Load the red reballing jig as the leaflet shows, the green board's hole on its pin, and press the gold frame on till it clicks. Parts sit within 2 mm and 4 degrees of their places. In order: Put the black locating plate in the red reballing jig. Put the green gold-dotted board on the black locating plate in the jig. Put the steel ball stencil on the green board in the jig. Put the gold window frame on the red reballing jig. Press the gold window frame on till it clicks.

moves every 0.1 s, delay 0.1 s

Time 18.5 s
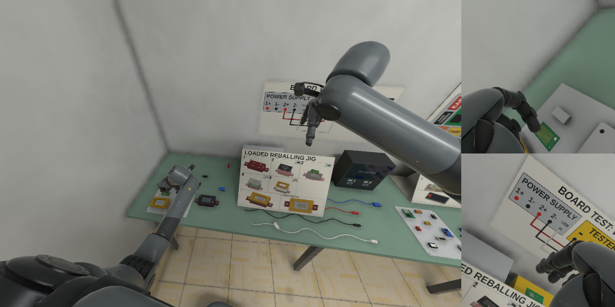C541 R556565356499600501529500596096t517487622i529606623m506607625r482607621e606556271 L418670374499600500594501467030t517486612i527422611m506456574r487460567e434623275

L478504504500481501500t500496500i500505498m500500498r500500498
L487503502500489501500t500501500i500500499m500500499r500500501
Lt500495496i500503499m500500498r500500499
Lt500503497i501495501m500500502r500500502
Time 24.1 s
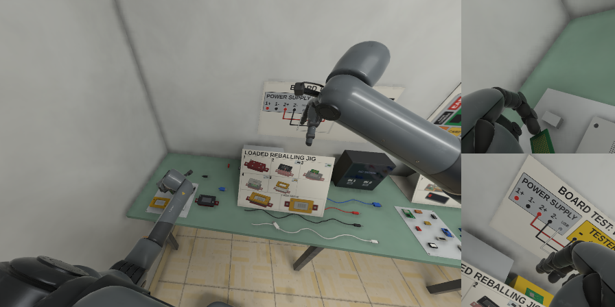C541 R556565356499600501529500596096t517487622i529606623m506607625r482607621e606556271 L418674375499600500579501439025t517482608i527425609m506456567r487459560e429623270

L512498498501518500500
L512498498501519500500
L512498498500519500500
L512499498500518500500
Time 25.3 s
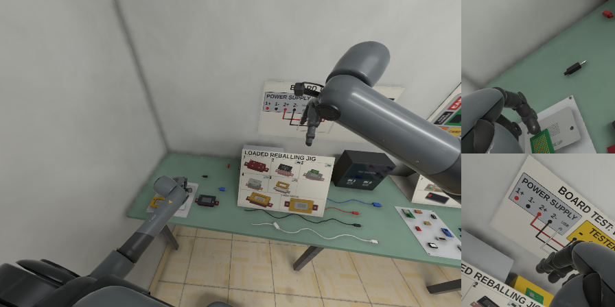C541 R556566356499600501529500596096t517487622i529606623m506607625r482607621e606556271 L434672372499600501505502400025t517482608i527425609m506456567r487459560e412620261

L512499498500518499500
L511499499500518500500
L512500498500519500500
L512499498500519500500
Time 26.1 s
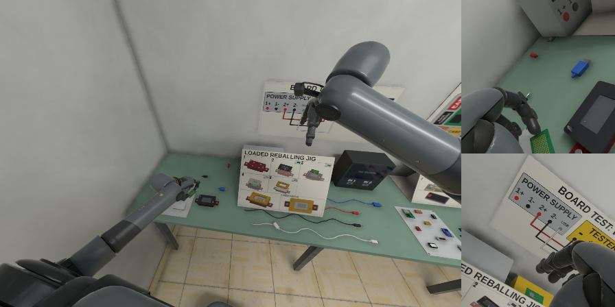C541 R556565356499600501529500596096t517487622i529606624m506607625r482607621e606556271 L445672370500600502451501413025t517482608i527425609m506456567r487459560e400610267

L512500499500518500500
L512500498500518500500
L512500498500518500500
L512500498499518500500
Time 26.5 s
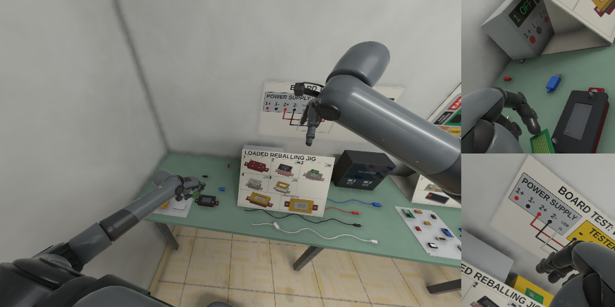C541 R556566356499600501529500596096t517487622i529606624m506607625r482607621e606556271 L450672370500600502428501430025t517482608i527425609m506456567r487459560e396605273

L513500498499519500500
L512501498500519499500
L512501498500519499500
L512501498500518500500
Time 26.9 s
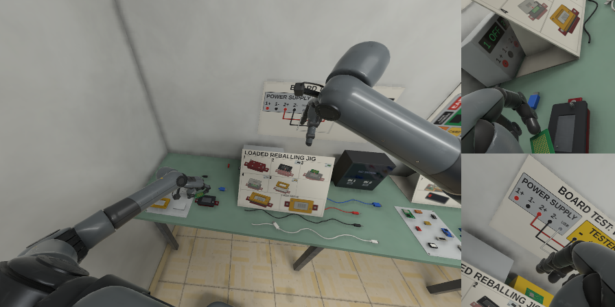C541 R556566356499600501529500596096t517487622i529606623m506607625r482607621e606556271 L455673369501600502413501450025t517482608i527425609m506456567r487459560e396601281

L513501498500518500500
L513502498499519500500
L512502498499519500500
L512503498500518500500
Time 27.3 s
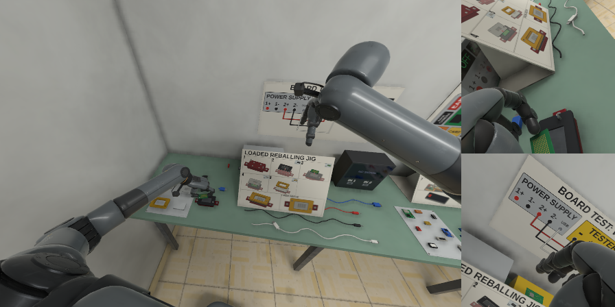C541 R556565356499600501529500596096t517487622i529606623m506607625r482607621e606556271 L461674368501600501402501480025t517482608i527425609m506456567r487459560e400600288

L510505498500515500500t502496499i500503500
L508505499500512500500
L504503500
hold
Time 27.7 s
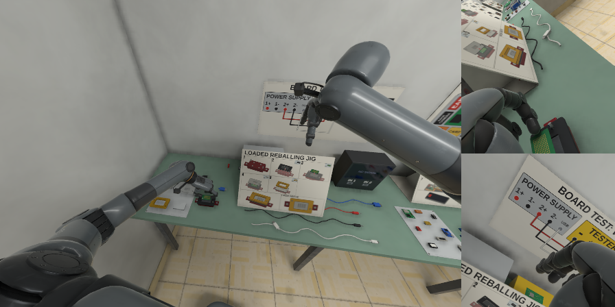C541 R556566356499600501529500596096t517487622i529606623m506607625r482607621e606556271 L465676367501600501400501501025t518482608i527425610m506456567r487459560e405601293

hold
L500499500500500500500
L500500500
L498503499498501500500
L497506499495502500500
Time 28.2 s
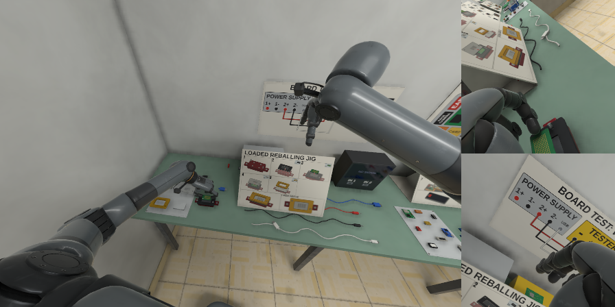C541 R556565356499600501529500596096t517487622i529606623m506607625r482607621e606556271 L465676367501600501400501502025t518482608i527425610m506456567r487459560e406601294

L498505499
L499503500
L499504500
L500505500
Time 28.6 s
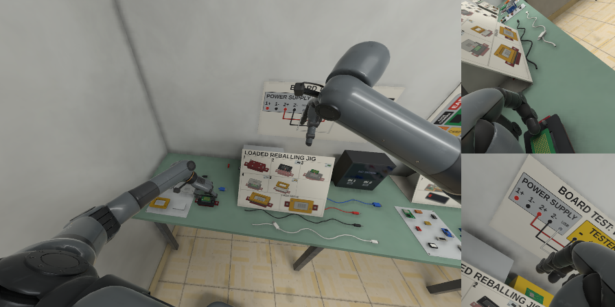C541 R556566356499600501529500596096t517487622i529606623m506607625r482607621e606556271 L464678367501600496400502503025t518482608i527425610m506456567r487459560e408601295

L500505499
L500504500t500497499
hold
L500500500
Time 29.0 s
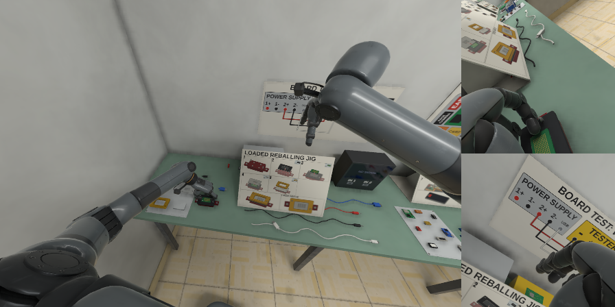C541 R556566356499600501529500596096t517487622i529606623m506607625r482607621e606556271 L464680367501600496400502503025t518482608i527425610m506456567r487459560e409602296

hold
hold
Lt500494499i499507497
Lt500493499
Lt500498500i500502500
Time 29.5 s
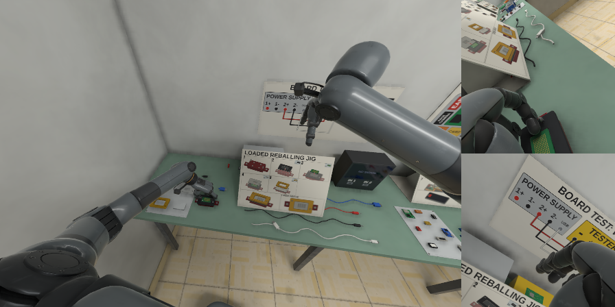C541 R556566356499600501529500596096t517487622i529606623m506607625r482607621e606556271 L464680367501600497400502503025t517482608i527425610m506456567r487459560e409602296

Lt501500500i500499501
Lt501502500i500498501
Li500497500
Lt500503500
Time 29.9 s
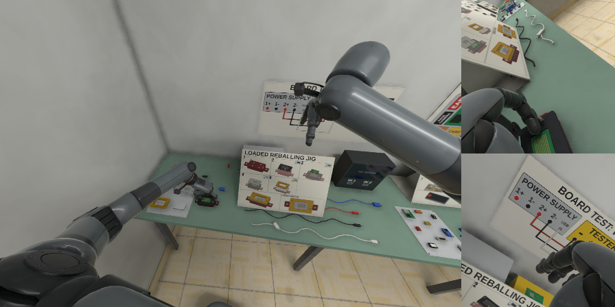C541 R556565356499600501529500596096t517487622i529606623m506607625r482607621e606556271 L464680367501600497400502503026t518483608i527424610m506456567r487459560e409602296

Li500497499
Li500499499m500500503r500501503
Lm500500505r500501504
L501498499m500500506r500501505
